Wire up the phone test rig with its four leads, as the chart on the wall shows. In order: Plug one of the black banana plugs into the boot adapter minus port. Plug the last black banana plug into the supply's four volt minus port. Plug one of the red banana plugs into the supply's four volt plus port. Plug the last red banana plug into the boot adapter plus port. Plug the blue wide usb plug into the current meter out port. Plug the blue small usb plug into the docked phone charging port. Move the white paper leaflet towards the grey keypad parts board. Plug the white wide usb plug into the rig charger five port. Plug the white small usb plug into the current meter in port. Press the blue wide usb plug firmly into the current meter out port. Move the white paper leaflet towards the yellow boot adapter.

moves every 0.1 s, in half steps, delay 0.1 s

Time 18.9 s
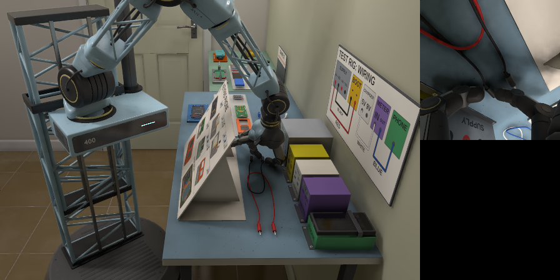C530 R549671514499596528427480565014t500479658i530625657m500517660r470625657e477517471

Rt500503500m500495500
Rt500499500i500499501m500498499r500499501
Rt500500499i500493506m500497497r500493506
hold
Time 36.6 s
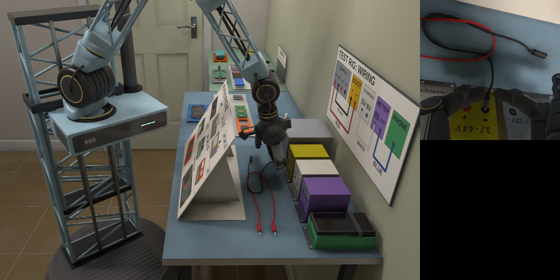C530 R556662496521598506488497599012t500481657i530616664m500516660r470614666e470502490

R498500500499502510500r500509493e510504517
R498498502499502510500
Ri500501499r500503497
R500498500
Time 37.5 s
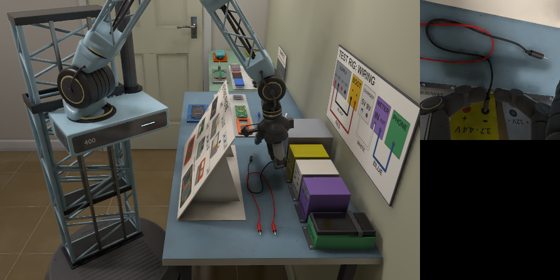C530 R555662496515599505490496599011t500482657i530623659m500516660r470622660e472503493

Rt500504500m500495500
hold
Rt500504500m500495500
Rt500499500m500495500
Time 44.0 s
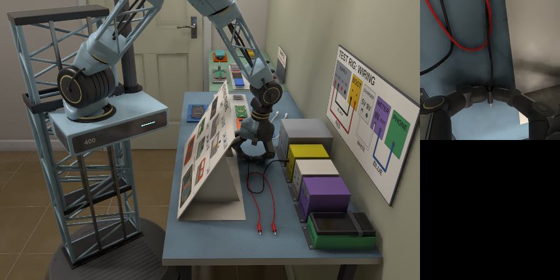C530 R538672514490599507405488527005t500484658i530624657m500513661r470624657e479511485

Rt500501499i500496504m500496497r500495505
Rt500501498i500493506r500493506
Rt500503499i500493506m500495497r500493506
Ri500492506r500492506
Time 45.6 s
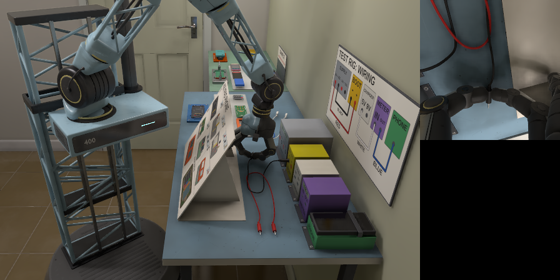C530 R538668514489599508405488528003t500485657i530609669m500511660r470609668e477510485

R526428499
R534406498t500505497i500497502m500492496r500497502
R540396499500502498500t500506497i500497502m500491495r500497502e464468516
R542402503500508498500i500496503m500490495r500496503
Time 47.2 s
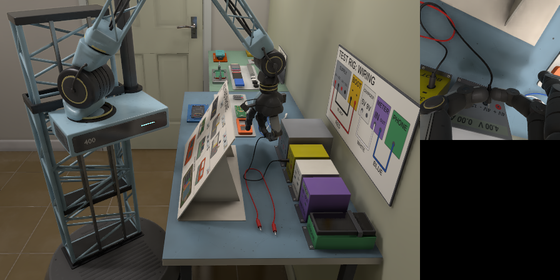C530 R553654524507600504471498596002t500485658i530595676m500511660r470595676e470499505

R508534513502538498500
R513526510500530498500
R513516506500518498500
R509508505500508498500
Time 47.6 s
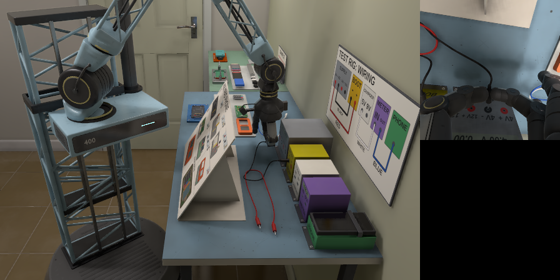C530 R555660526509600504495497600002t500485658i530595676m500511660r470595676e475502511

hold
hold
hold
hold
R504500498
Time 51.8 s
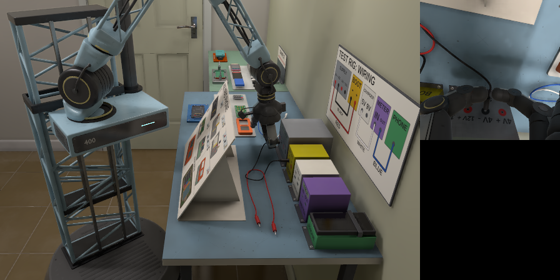C530 R555662527514599505490497599005t500485658i530625657m500513660r470624657e475502510

Rt500504500m500495500
Rt500499500m500495500
Rm500494499
R502498500m500494499
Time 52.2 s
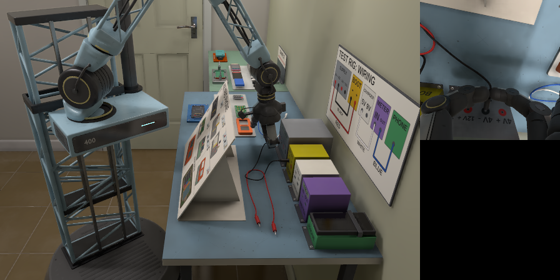C530 R555662527514599505490497599000t500486659i530625657m500509661r470625657e475502510

R508496501t500501499m500498499
R514494500t500505498i500498502m500496497r500498502
R516492500i500495504m500495496r500494505
R518492502t500506497i500493506m500494496r500493506
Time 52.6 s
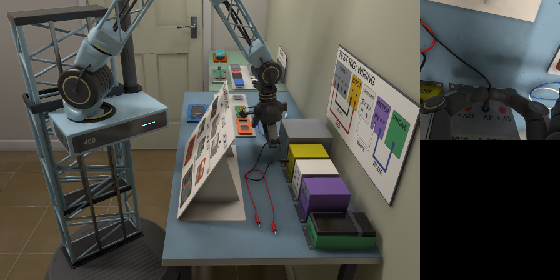C530 R557661527514599505490497599000t500485659i530624658m500507661r470624658e476502510

R522494505i500493506m500493496r500492506
R524496503t500506497i500492506r500492506
R524498501t500507496m500492495r500492506
R528496501m500491494r500492505
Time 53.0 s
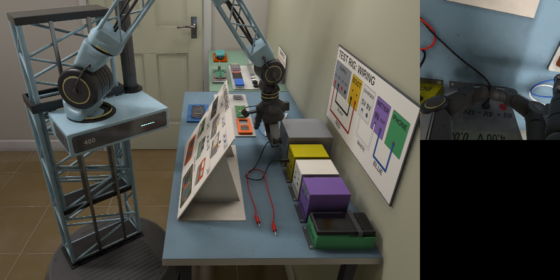C530 R558661527513599505490496599000t500486659i530615665m500507660r470614665e476503510

R528496501t500507496i500494504m500490494r500492505
Ri500492505m500489494r500492505
Rt500508495i500492505m500488493r500492505
Ri500493504r500492505
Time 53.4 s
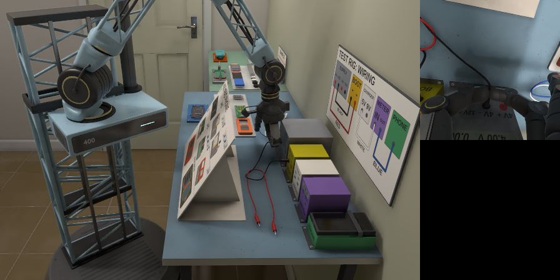C530 R558661527513599505491497599000t500486658i530609669m500508660r470606670e477503510

R524496501i500494503r500493503
R512496499i500495503
R500498498i500496502
R496498500t500505497i500504498m500493496r500507497
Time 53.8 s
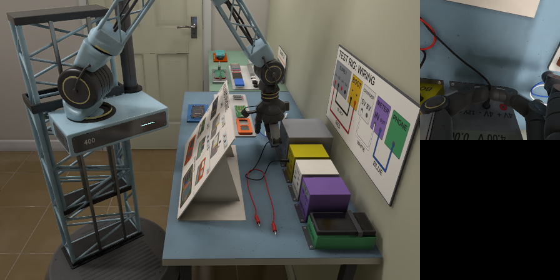C530 R558661527514599505490497599000t500486658i530600674m500507660r470597675e476503510

R496496500t500499498i500515491m500503498r500516491
R494488499t500495500i500516490m500509500r500523485
R492478499t500501499i500515489m500503500r500519487
R488454499500506500500t500499500i500511491m500505501r500513490
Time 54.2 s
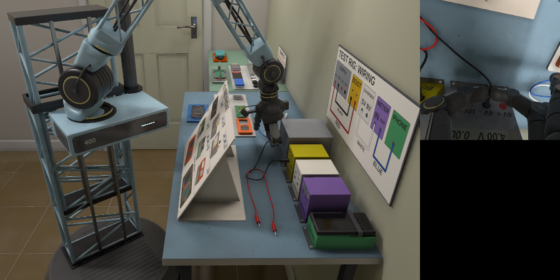C530 R557659527514599505490497599005t500484658i530613666m500512659r470614665e475502510

R486434498502514500500t500496500i500510492m500505501r500507494
R488422497504536502500t500493500m500507500
R493426491505558505500
R497446471505572507500
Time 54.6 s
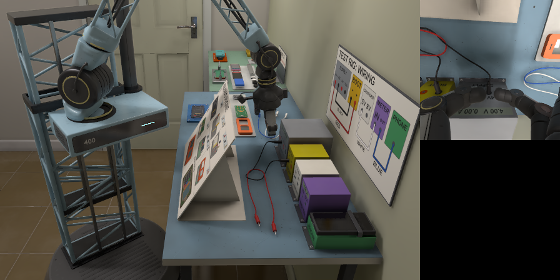C530 R555647526514599504507495600014t500480658i530625657m500518660r470624657e466496511

R496468449507574505500
R493486429508574501500e485490510
R492496420507574495500
R492500420506574487500
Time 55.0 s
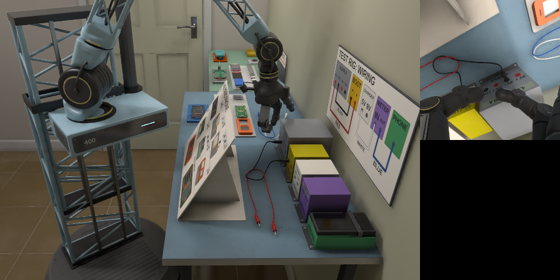C530 R554641515514599502556490583018t500478658i530625657m500519660r470625657e460492515

R490500416505574476500
R490500414507574473500
R490498416507572473500
R492500416511572479500
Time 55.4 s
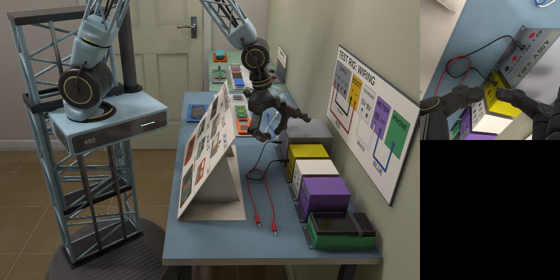C530 R553640498529596496587476543018t500478658i530625657m500520660r470625657e455489515

R492500418512570485500
R492500416515570494500
R492500416518570500500
R492500416519572506500
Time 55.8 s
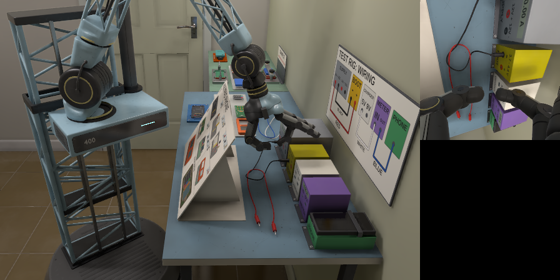C530 R551640482533594489594467494018t500478658i530625657m500520660r470625657e454489516

R492500416521572513500
R492500418519572510500e543522509
R492500416515572506500e541522507
R492500418512572501500
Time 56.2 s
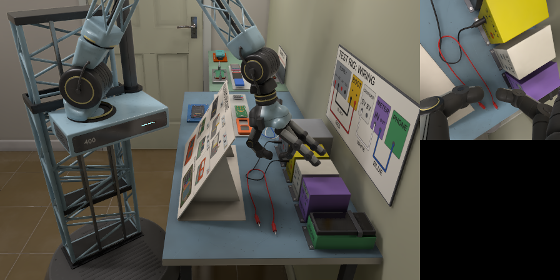C530 R549641465521597489580476444018t500478658i530625657m500520660r470625657e461492515

R492498416508572497500
R490502416509574495500
R490500418507574493500
R490500416507572493500
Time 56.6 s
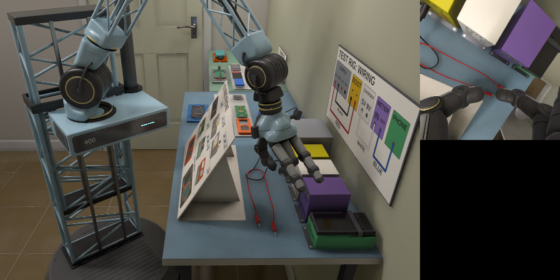C530 R547641448517598487541481411018t500478658i530625657m500520660r470625657e468496515

R492500418507572493500
R492500418507572491500
R492500418505572491500
R491506422505572491500e545534497
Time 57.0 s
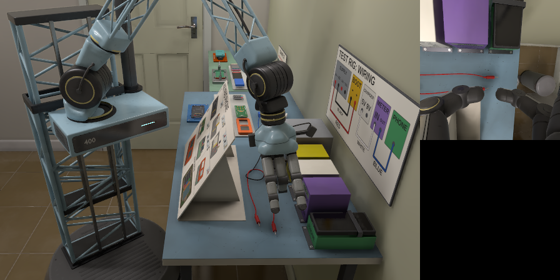C530 R545641431515598484491485402018t500478658i530625657m500520660r470625657e475501513

R493514429505574491500e548540500
R495526443505574489500e548542500
R495536455505572489500e550546502
R495552471507572491500
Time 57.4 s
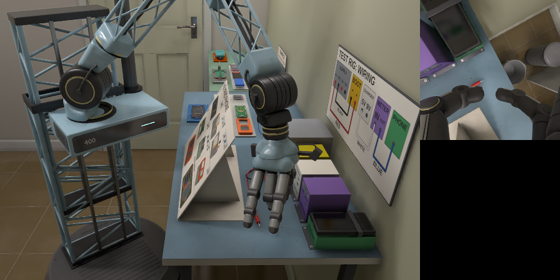C530 R543644418513597481442492419018t500478658i530625657m500520660r470625657e484509512

R498566484509572495500
R499576494510572501500
R500576498509570507500
R500564500507558509500
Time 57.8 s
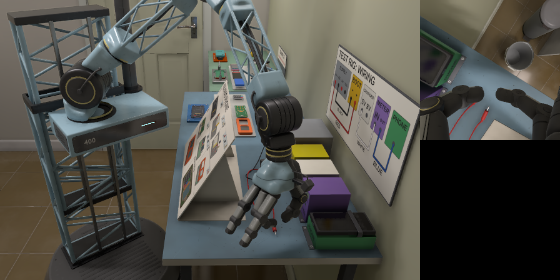C530 R543657415505598483410497457018t500478658i530625657m500520660r470625657e496521514

R502544500505540507500
R500522500502520502500
hold
R500500500500500500500
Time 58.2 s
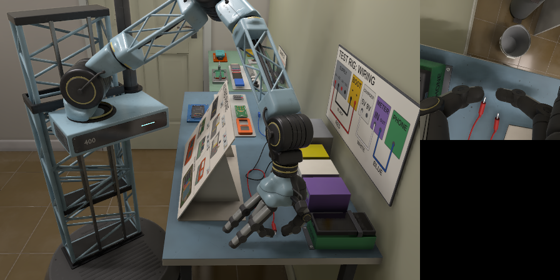C530 R543666415497599485402495481018t500478658i530625657m500520660r470625657e506534515

hold
hold
R499514512500500500500
R499528526500502500500
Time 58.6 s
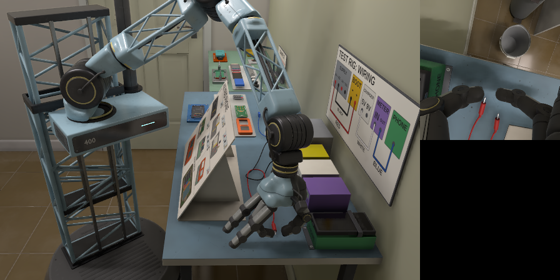C530 R543665415497599485402495481018t500478658i530625657m500520660r470625657e506534515

R500536536
R499532538500502500500
R499520542
R501510542e500500534
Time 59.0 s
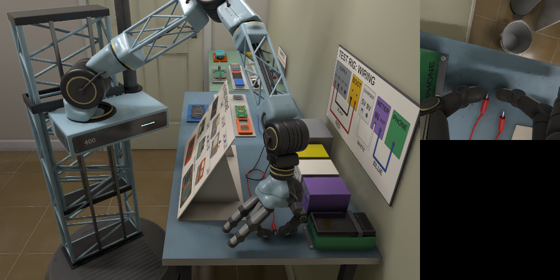C530 R543672422497599485402495482018t500478657i530625657m500520660r470625657e507535518

R501502542
R502502536
R499502524
Rt500499502
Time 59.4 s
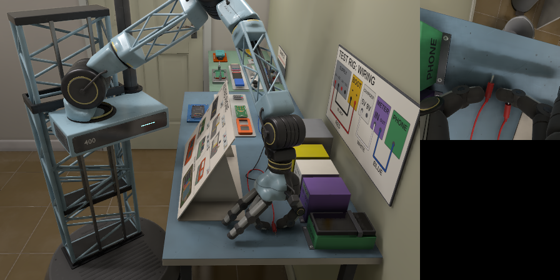C530 R543672429497599485402495482018t500479657i530625657m500520660r470625657e507534524

hold
Rt500502501m500499500
Rt500504501m500495500
Rt500504501
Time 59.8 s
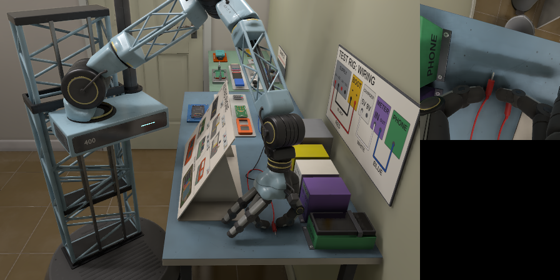C530 R543672430497599485402495482017t500479657i530625657m500519660r470625657e506534525

Rt500504501m500495500
Rm500495500
Rt500503500m500495500
Rt500503500m500495500
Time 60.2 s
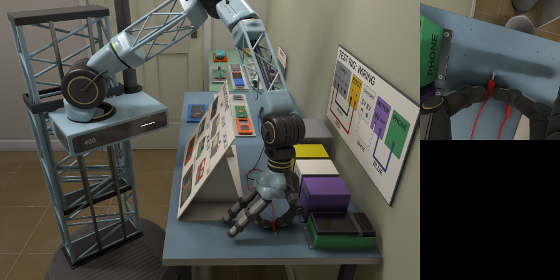C530 R543672430498599485402495482007t500483658i530625657m500513660r470625657e506534525

Rt500499500m500499499r500500501
Rt500501499i500497503m500496497r500495504
Ri500493506r500493506
Rt500502499i500491508m500495498r500490508
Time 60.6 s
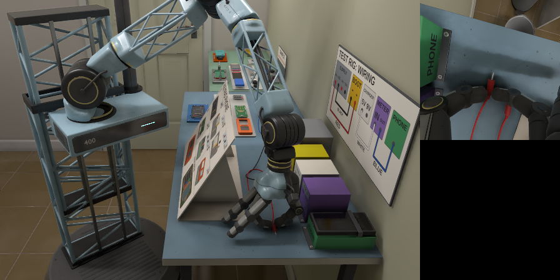C530 R543672430497599485402495482005t500483657i530623658m500512660r470622660e506534525

Ri500492506r500494504
Ri500493505r500495504
Rt500503499i500495503
Rr500496503
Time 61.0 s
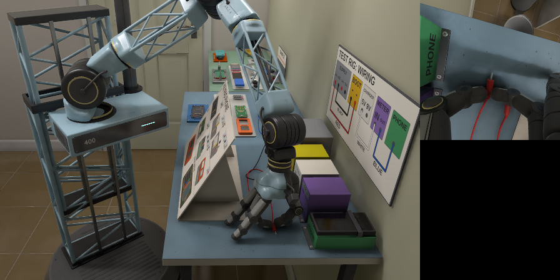C530 R543672430496599486402494482005t500483657i530611668m500511659r470615665e507535525

hold
hold
R500492498i500507495r500498501
R500482498500500498500i500509494r500500499
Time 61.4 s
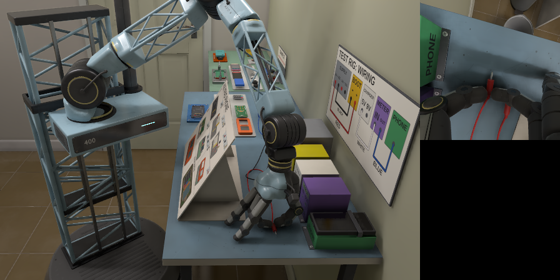C530 R543672430496599486402493482004t500484657i530606671m500511660r470615666e507535526

R500474500i500510493r500503498
R500472500t500503499m500495498
R501464506498496496500t500504498m500494497
R505454513497490492500i500501499m500493497r500503498e472460519
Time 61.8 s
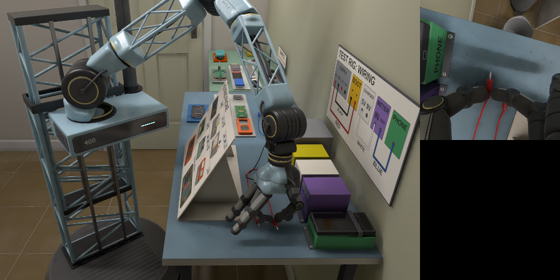C530 R543667430497599486402494482003t500484657i530615665m500511660r470614666e505532526

R509432523492482485500t500505498m500492496r500500499e453440535
R512418532489476478500i500498501r500498501e431418534
R513408540487472476500t500504498i500498502m500494497r500495503e412404530
R513410546487470476500t500505498i500498501m500493496r500492505
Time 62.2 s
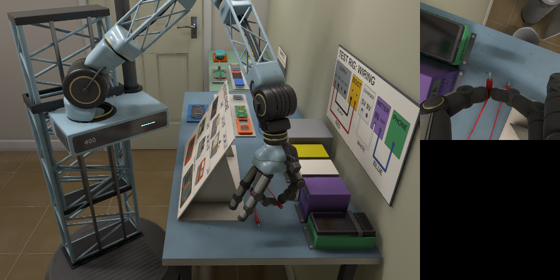C530 R545653435511597480405504469003t500484658i530611668m500511660r470614666e496520532

R513416558488470480500i500499501m500492495r500492505
R513420576492470487500t500506497i500498501m500490495r500492505
R509428590493470493500t500507496i500495503m500489494r500492505
R508442602493468495500t500508495i500496502m500488493r500492504
